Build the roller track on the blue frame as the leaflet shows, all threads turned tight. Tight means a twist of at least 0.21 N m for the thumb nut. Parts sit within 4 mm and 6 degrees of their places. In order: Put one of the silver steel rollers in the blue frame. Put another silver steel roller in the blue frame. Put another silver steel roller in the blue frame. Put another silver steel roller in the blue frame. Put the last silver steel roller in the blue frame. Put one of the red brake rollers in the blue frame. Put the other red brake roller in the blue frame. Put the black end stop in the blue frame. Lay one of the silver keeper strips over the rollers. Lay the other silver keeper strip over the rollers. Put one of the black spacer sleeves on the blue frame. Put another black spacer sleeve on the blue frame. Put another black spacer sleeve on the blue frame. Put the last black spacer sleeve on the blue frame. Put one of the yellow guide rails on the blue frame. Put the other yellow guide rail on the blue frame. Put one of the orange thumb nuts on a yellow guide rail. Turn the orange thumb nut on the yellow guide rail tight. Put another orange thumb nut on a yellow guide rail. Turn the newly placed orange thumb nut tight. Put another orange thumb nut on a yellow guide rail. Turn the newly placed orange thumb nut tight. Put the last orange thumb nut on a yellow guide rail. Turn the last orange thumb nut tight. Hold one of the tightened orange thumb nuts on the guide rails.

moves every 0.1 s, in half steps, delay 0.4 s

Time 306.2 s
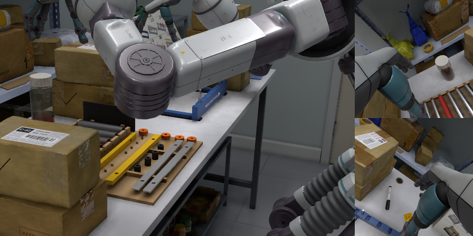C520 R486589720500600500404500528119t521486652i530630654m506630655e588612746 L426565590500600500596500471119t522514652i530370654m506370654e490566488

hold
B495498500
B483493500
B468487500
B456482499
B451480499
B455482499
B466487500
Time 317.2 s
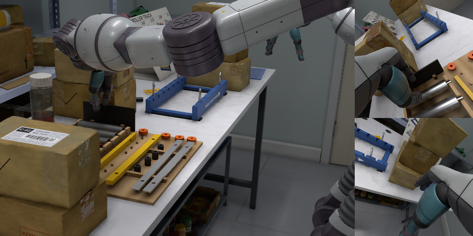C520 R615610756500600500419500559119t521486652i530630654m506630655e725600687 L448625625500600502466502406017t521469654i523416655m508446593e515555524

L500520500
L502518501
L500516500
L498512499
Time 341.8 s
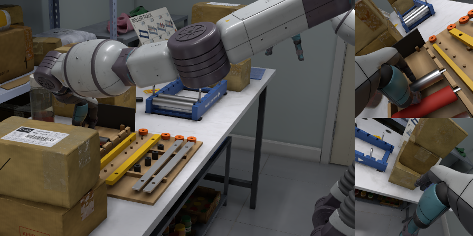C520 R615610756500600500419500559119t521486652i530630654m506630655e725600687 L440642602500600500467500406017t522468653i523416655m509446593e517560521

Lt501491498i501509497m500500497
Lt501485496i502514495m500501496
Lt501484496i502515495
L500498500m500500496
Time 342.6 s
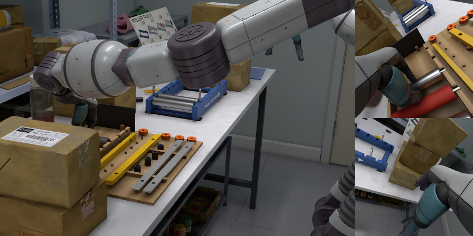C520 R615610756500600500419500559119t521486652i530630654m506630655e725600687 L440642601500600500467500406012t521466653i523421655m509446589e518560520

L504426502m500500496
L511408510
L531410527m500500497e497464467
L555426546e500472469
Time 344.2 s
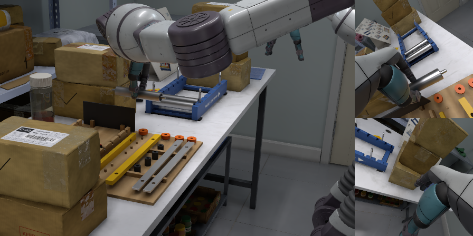C520 R615610756500600500419500559119t521486652i530630654m506630655e725600687 L479615634500600499466499406012t521466653i523421655m509445579e518552511

L547494607e482508583
L547494607e485506587
L545494606
L547492607
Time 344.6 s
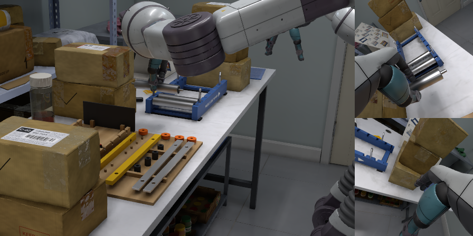C520 R615610756500600500419500559119t521486652i530630654m506630655e725600687 L492614654500600500465500406012t521466653i523421655m509445579e515554522

L548494605500502500500
L546498604e499500596
L545506601e502502593
L540518590e508508582
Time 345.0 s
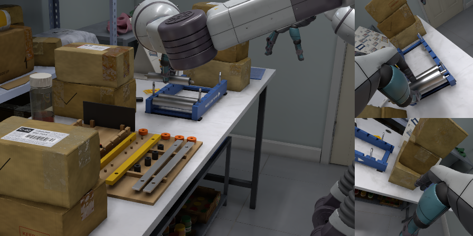C520 R615610756500600500419500559119t521486652i530630654m506630655e725600687 L502613676500600500465500406012t521466653i523421655m509445579e512555539

L527534561
L513536531
L503524508
hold
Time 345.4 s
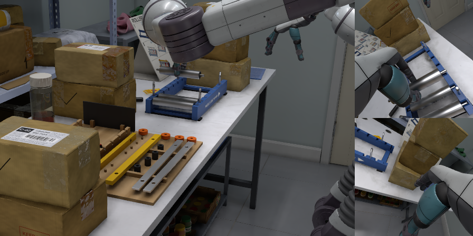C520 R615610756500600500419500559119t521486652i530630654m506630655e725600687 L511614697501600499464500407012t521466653i523421655m509445579e511556559

L499498497
hold
hold
L500516500
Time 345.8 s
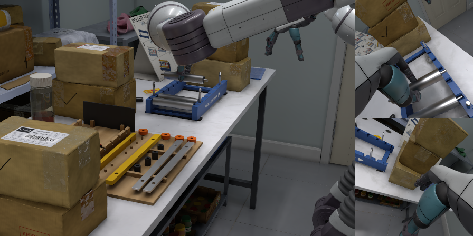C520 R615610756500600500419500559119t521486652i530630654m506630655e725600687 L514620703500600500465500406012t521466653i523421655m509445579e513559568

L500536500501498503500
L501556498
L500558500500496500500
L500552500
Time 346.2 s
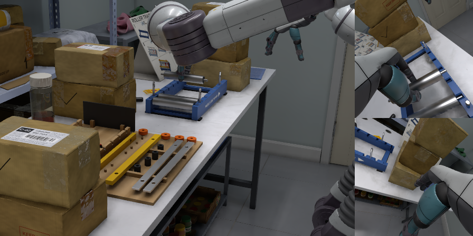C520 R615610756500600500419500559119t521486652i530630654m506630655e725600687 L514620703500600500465500407012t521466653i523421655m509445579e514560567

L500540500e507514504
L498526499t503485496m500499500
L501520498
L502516501
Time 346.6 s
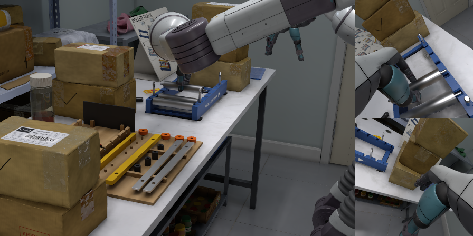C520 R615610756500600500419500559119t521486652i530630654m506630655e725600687 L514631703500600500466500406012t521466653i523421655m509445579e516565568

L500514500
L500510500
hold
hold
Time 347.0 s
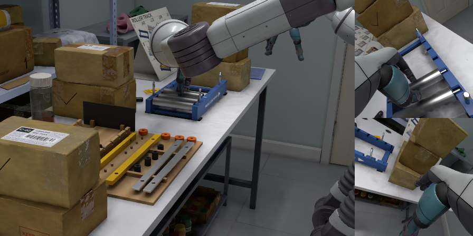C520 R615610756500600500419500559119t521486652i530630654m506630655e725600687 L514636703500600500466500406013t522466653i523421655m509444579e517567568

L500502500t501492498i501507498
Lt501500500i500500501
Lt500501500i500499500
hold
Lt500501500i500500499
Lt500502500i500499500
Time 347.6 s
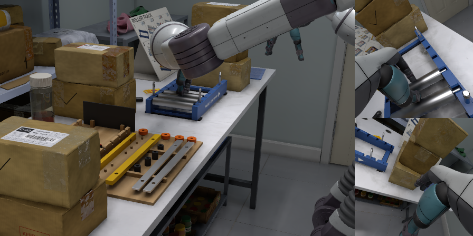C520 R615610756500600500419500559119t521486652i530630654m506630655e725600687 L514638703500600500466500406013t522466653i523421655m509444579e518568569

Lt500504500i499498500
hold
Lt501505500i500499500
hold
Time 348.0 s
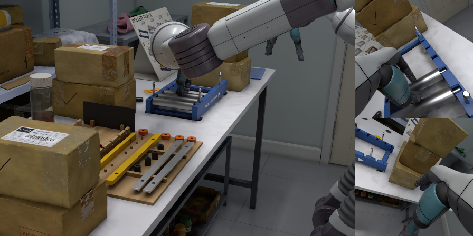C520 R615610756500600500419500559119t521486652i530630654m506630655e725600687 L514638703500600500466500406015t521467653i523419655m509444579e518568569

L498492499t501505501
L499472497t501505501
L497444496t501505501
L497418496e479460489
